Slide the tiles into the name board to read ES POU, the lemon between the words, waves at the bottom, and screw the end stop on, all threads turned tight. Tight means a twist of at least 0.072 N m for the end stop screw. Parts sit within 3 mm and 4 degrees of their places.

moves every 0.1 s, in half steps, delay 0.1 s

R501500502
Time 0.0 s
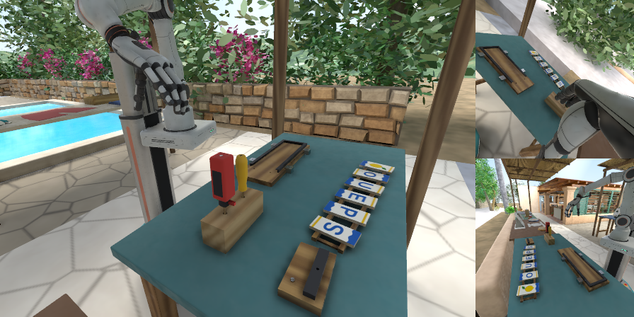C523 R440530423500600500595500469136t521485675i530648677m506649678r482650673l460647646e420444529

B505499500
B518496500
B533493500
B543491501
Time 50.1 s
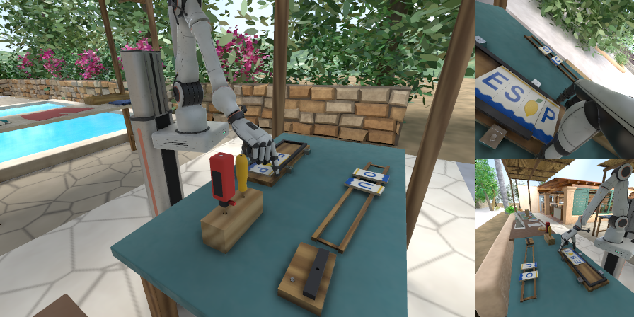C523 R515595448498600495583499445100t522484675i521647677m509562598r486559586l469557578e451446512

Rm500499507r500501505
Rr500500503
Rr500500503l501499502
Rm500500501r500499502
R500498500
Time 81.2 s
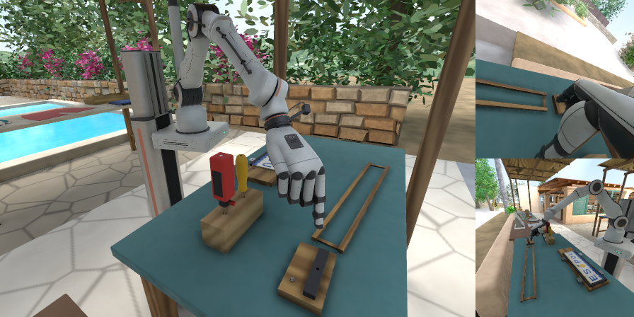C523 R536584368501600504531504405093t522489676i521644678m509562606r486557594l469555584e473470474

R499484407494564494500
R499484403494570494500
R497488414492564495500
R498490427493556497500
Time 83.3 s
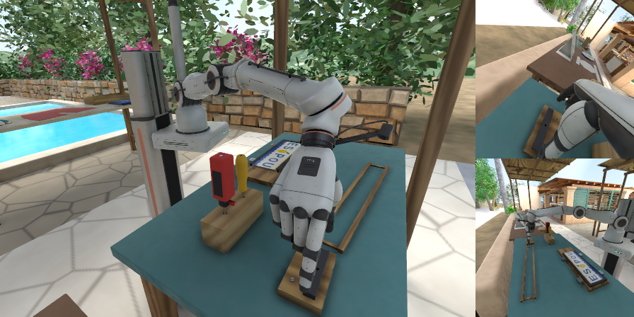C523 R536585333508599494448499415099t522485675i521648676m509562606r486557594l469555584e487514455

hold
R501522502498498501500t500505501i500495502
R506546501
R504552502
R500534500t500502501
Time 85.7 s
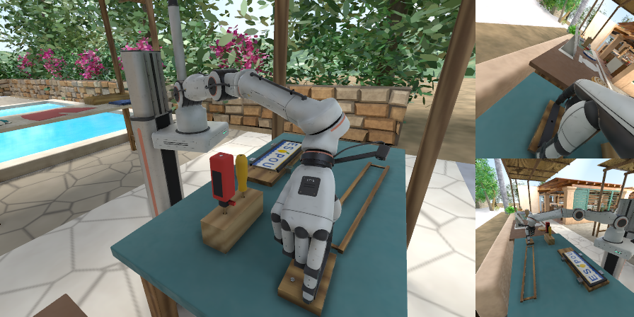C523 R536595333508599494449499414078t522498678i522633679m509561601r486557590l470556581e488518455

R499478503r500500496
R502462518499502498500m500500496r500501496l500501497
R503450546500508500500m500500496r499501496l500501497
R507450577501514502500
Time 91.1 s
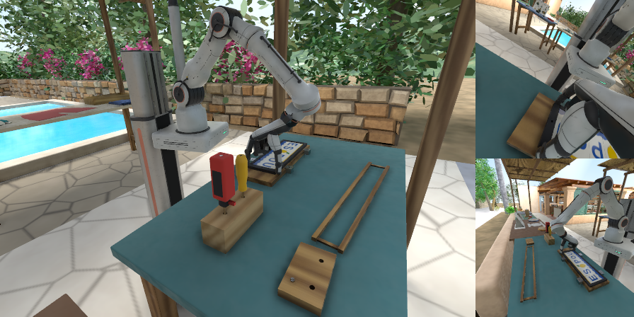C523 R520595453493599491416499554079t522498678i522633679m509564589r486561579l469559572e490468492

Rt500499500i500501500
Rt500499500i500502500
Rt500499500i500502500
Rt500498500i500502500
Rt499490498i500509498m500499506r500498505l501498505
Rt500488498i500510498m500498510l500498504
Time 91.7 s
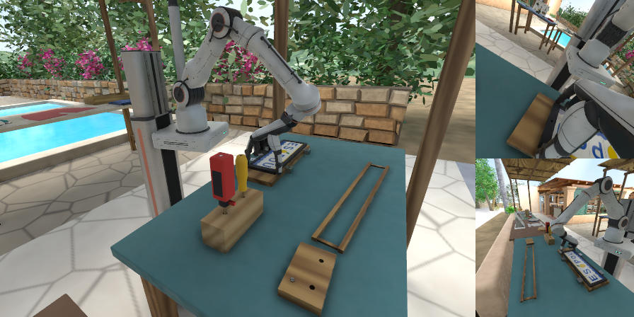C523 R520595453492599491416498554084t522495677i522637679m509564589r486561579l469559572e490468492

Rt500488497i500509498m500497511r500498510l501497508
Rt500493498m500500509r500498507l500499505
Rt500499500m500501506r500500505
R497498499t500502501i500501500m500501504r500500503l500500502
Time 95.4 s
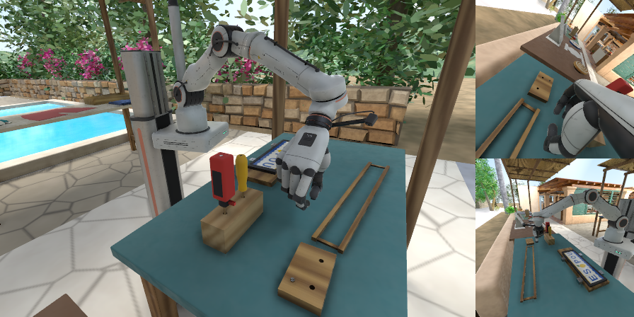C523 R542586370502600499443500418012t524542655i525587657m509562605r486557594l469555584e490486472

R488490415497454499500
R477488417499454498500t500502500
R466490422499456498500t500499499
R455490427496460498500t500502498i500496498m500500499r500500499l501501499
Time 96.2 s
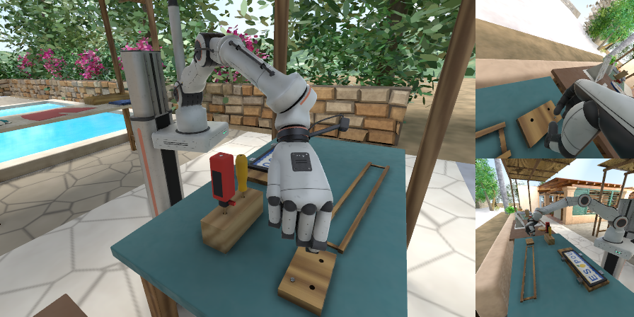C523 R528584337499600501505502400007t525546654i525586656m509561605r486557594l470555584e476494457

R467514460498478497500
R481512479496488498500
hold
hold
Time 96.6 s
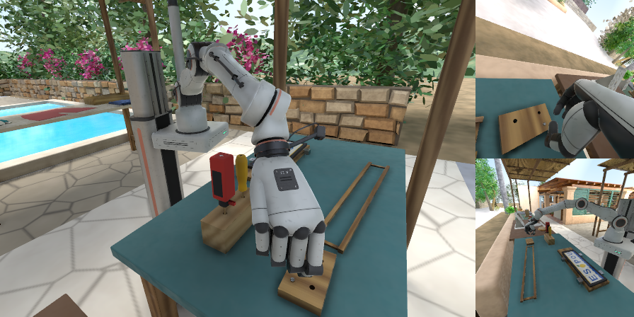C523 R523587329499600501519501402006t525547654i525587657m509561605r486557594l470556585e472497453

hold
hold
hold
hold
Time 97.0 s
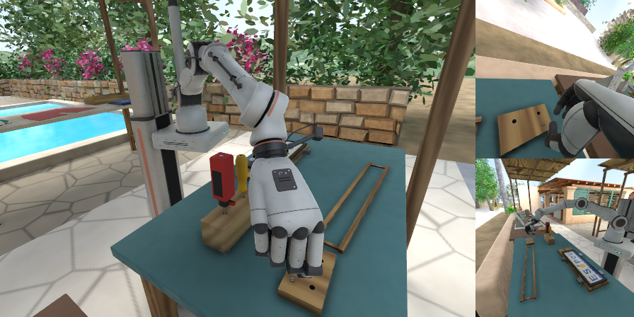C523 R523586329500600500518500402006t525547654i525587657m509561605r486557594l470556585e472497453

R501496504
hold
hold
hold
R497518502
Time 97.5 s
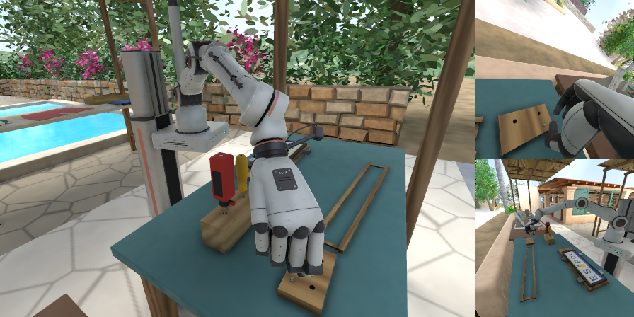C523 R523586329500600500518500402006t525547654i525587657m509561605r486557594l470556585e472497453

R497540502502500499500
R497554502
R498548501
R499536503
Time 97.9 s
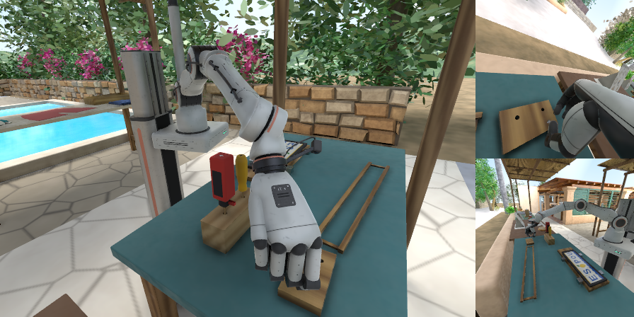C523 R523597329500600501519501402006t525547654i525587657m509561605r486557594l470556585e473501452

R499522503
R499508503
hold
hold
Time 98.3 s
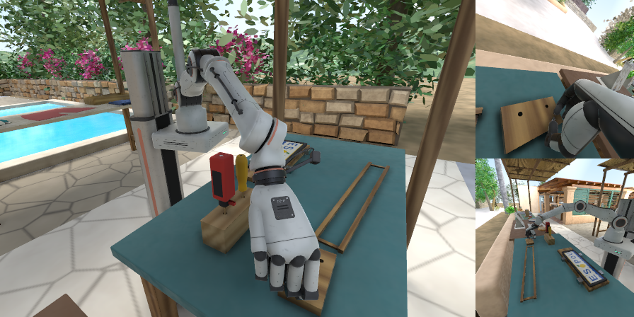C523 R523600329500600501518501402006t525547654i525587657m509561605r486557594l470556585e473503451

hold
hold
hold
R498496501
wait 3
Rt500504500i501495500
hold
Rt500504500i500495500
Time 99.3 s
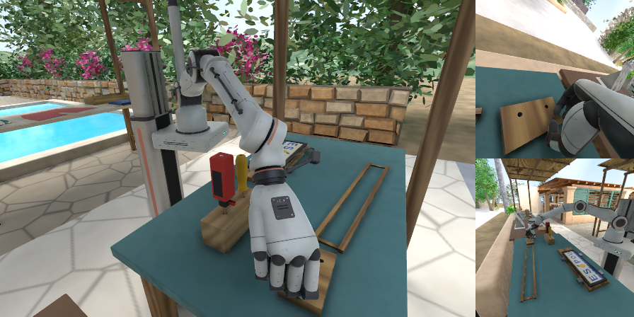C523 R523600329500600501518501402002t525549654i526583657m509561605r486557594l470556585e473503451

Rt500503500i500495500
Rt500503500i500495500
Rt500503500i501495500
Rt500504500i501495500
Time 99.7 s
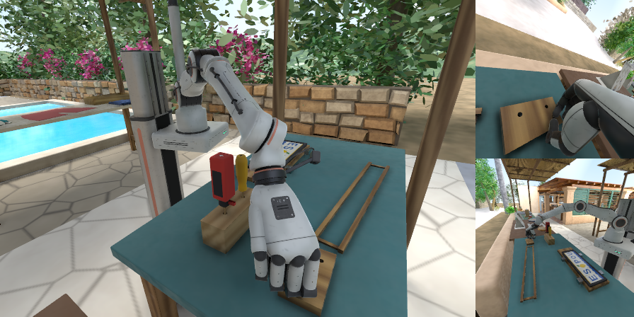C523 R523600329500600501518501402000t525553655i526578657m509561605r486557594l470556585e473503451

hold
R498492501t500499500i500499499
R499486503t500502498i500497497m500500499r500500498l500500499
R499480503t500503498i500496497m500500495r500500496l501500496
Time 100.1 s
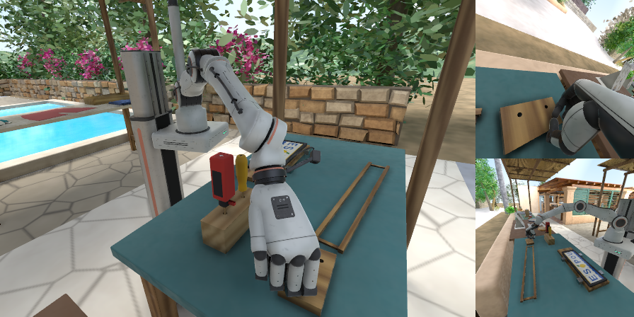C523 R523599329500600501518500402000t524553655i527576657m509561605r486557594l470556585e473502451

R498478504r500500496
R499470510500498500500t501504498m500500495r500500496l501501496
R501456521500494500500m500500495r500500496l501501496
R506452546499484503500r500500496
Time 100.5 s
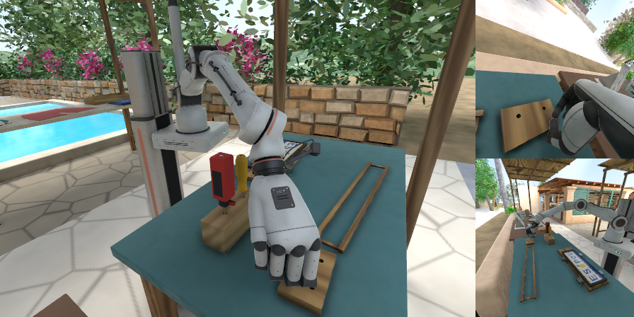C523 R523593331500600500520500402000t524553655i526576657m509562599r486557589l470556579e472497453

R511460579501472504500m500500496r500501496l500501497
R515472600502464506500m500500496r499501496l500501497
R516484609500460507500
R515492612502460506500m500501497r499501497l500501498
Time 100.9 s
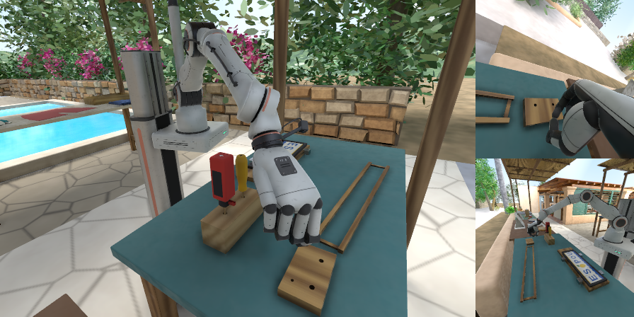C523 R526586350496600498544500410000t525553655i526576657m510562594r486558584l470558576e470479464

R514496613503460505500
R511496612503460505500
R508496612502462503500r500502499
R507496610502462503500
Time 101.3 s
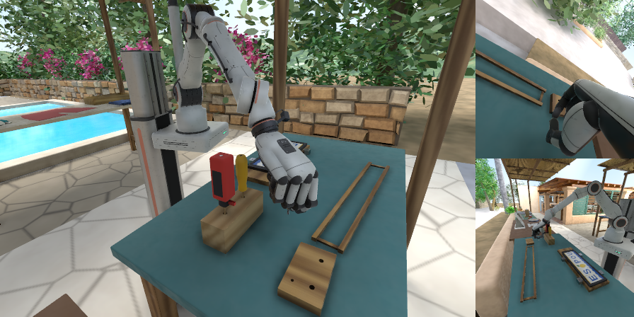C523 R528586373492600495567502426000t525553655i526576657m510563592r486559582l469558574e467466476

R502498613503462501500
R498498611504464499500
R493498610506466498500
R490498609505466497500
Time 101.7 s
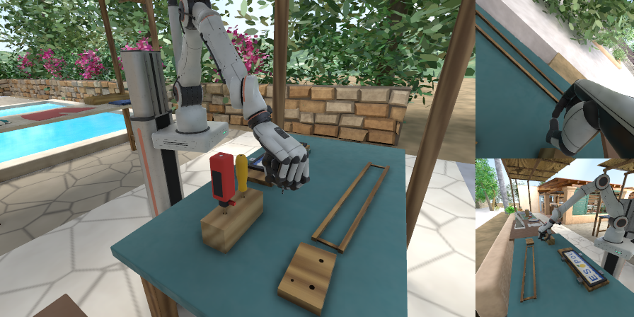C523 R528585397492599493584503447000t525553655i526576657m510563592r486560582l469558574e463457487

R487498609505466497500
R484498611508466497500
R480498609509468496500
R477500608509468496500
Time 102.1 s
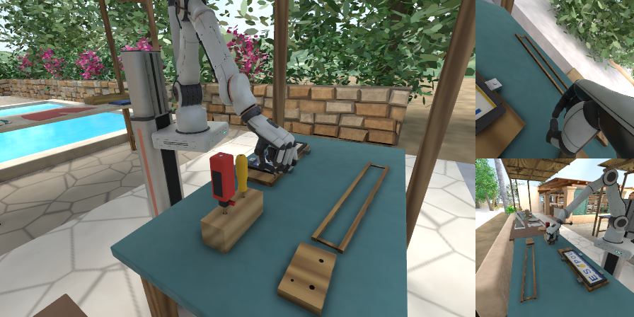C523 R525585420496600493595502469000t525553655i526576657m510563592r486560582l469558574e457451497

R476500606509468496500
R476502606509468496500
R478504605509470496500
R481514589509474499500
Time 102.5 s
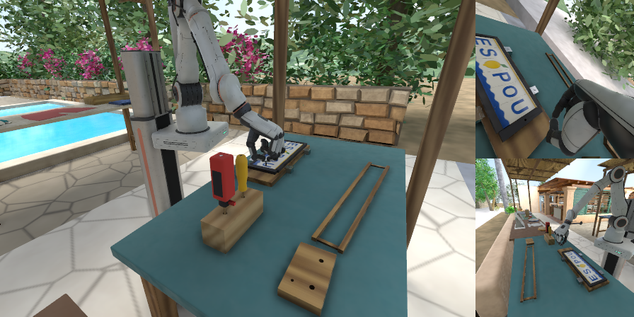C523 R521585443500600496600500492000t525553655i526576657m510563592r486560582l469558574e452447506

R485528562507482500500
R491528534507490500500
R497516514
R499504503503498501500
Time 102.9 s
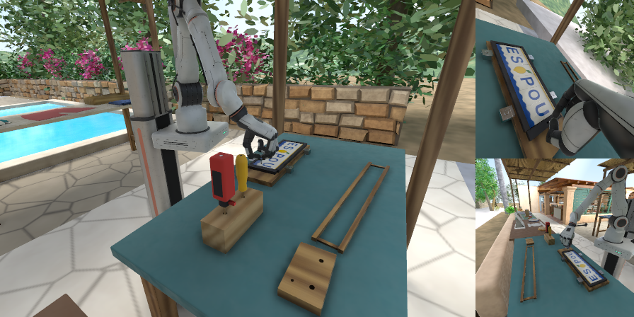C523 R519590452500600499600500500000t525553655i526576657m510563592r486560582l469558574e452447506

hold
hold
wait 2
R500500500
hold
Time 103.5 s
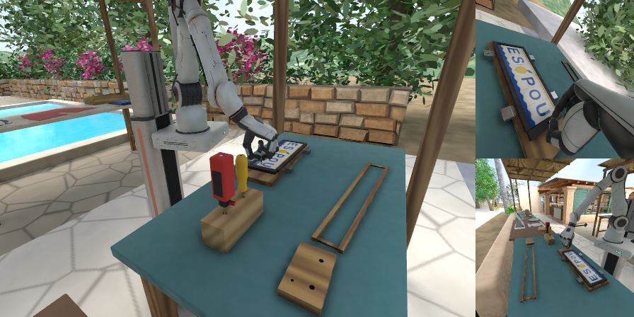C523 R519590452500600500600500501000t525553655i526576657m510563592r486560582l469558574e453448505

R500500500
R500500500
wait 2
R502502499
R503506498
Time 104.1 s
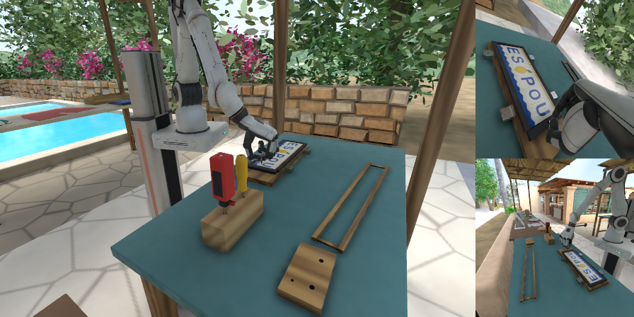C523 R519591452500600500600500501000t525553655i526576657m510563592r486560582l469558574e453448505

R502510499
R500510500
R497506499
hold
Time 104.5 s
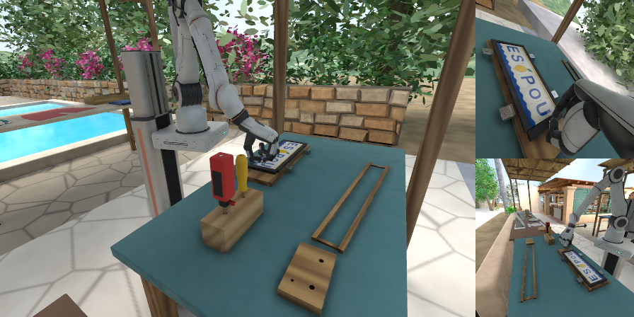C523 R519593452499600500600501501000t525553655i526576657m510563592r486560582l469558574e454449503

hold
hold
R501502502
R501504502
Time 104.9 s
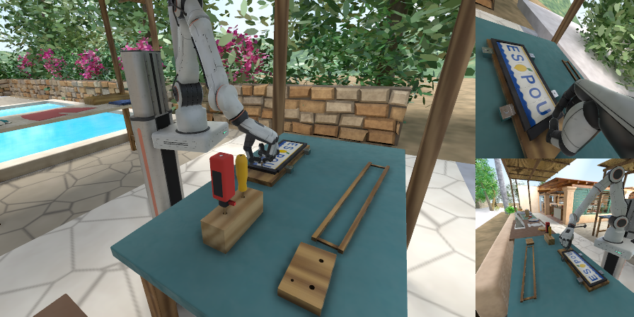C523 R519593452500600500600500501000t525553655i526576657m510563592r486560582l469558574e454449503

R501506502
R500506500
R500508500
R498510501499500498500
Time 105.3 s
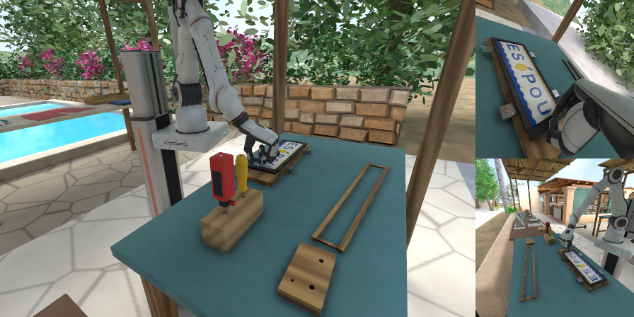C523 R520595452499600500600501501000t525553655i526576657m510563592r486560582l469558574e455449501

R498510501
R498508501
hold
hold
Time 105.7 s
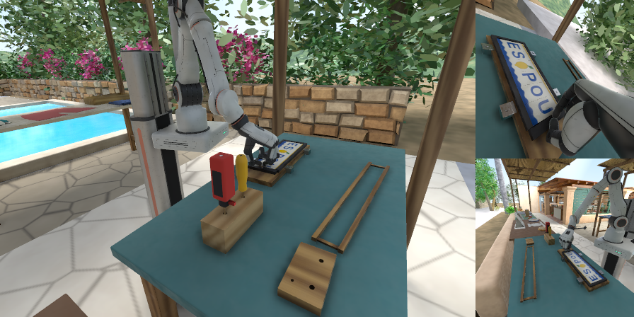C523 R519596452500600500600500501000t525553654i526576657m510563592r486560582l469558574e456450500

Rt500503499i501497499
Rt500501500i500499500
Rt500499500i500501500
Rt500498500
Rt500497500i500502500
Rt500495500i499507500m500500503r500499502l500499502
Rt500497500m500497505r500497504l501497504
Rt500499500m500496506r500496505l501497505
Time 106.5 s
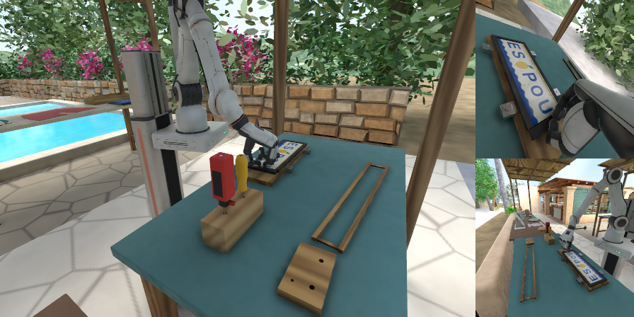C523 R519597452500600500600500501001t524549655i526581657m510563594r486559583l469558575e456450500

Rm500497506r500497505l501498504
Rm499500503r500500503l501499504
R500496500m499500503r500500503
R500486500m500501503r500500503l500500503
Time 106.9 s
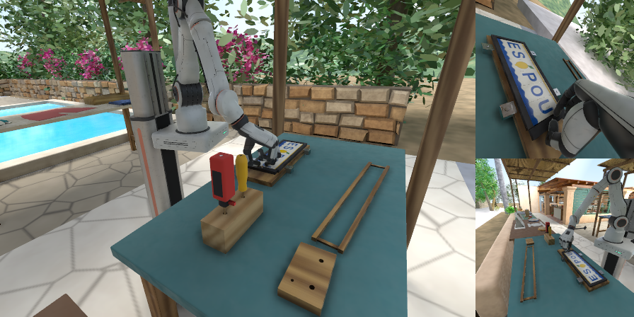C523 R519596452500600500600500501001t524549655i525584657m509559600r486556589l470555581e456450500

R498474501r500500503l500500502
R498462501m500501502r500500503l500500502
R498462501m499501502r500501502l500501502
R500474500r500501502
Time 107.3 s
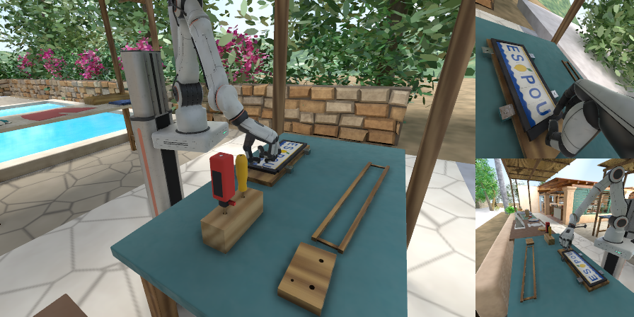C523 R519590452500600499600500501002t524549655i525584657m509560603r486556592l470555584e453448505

R500492500501500502500m500501502
Rm500501502
R498500501m500502502
Rm500501501l501500500
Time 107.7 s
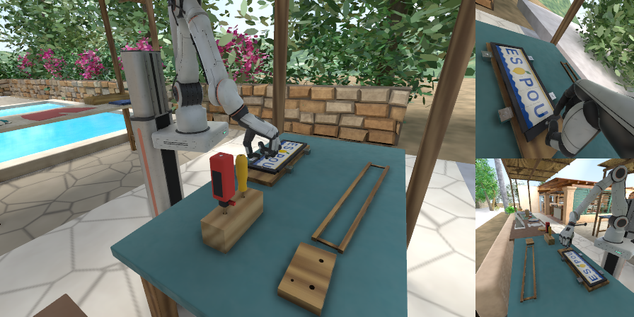C523 R519589452500600500600500501002t524549655i525584657m509561605r486557594l469556585e452447506

Rt500495506i499505506m500501506
Rt500480517i496526519m498505529
Rt500460522i503548521m497535560
Rt500446515i506550513m497568565
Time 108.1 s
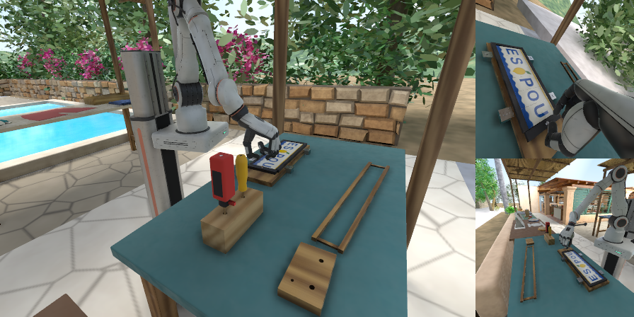C523 R519589452500600500600500501023t524537667i523602672m507562624r486557594l470556585e452447506

Rt499457504i506533501m502580541
Rt497475497i507516497
Rt497490498i505507498m503526500
hold
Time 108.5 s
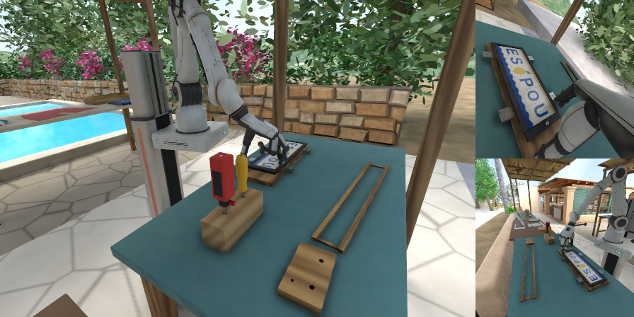C523 R519589452500600500600500501134t522487676i531641679m509644678r486557594l470556585e452447506

hold
hold
R491484479500504500500t500508502i500497501m500497500
R483470456500510500500t500514502i500491501m500492500
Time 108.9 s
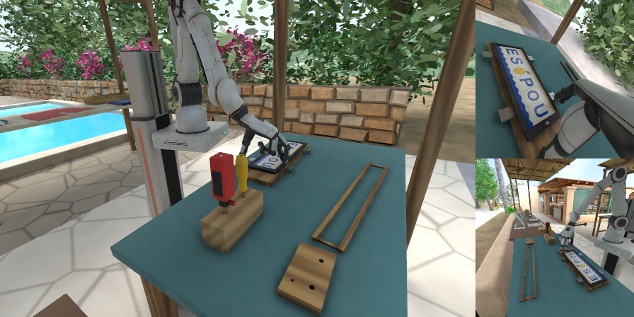C523 R519588451500600500600500501136t521484675i534649677m509649678r486557594l470556585e452447506

R476456434500514500500t500516501i500488501m500489500
R473450422500516500500t500512500i500489500m500489500
R470444414500516500500t500509500i500490500m500489500
R469444415500516500500t500511500i500489500m500489500
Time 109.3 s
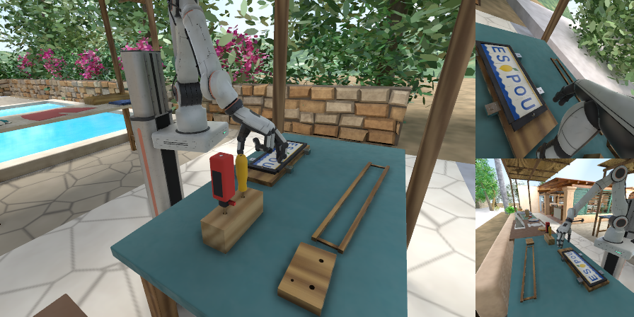C523 R514579436500600500600500490112t521502677i534635678m509637678r486557594l470556585e449447506

R470444417499516503500t500513500i500489500m500488500
R470446417499516503500t500511500i500490500m500488500
R472444416498518501500t500510500i500489500m500488500
R470444417498518501500t500509500i500489500m500488500
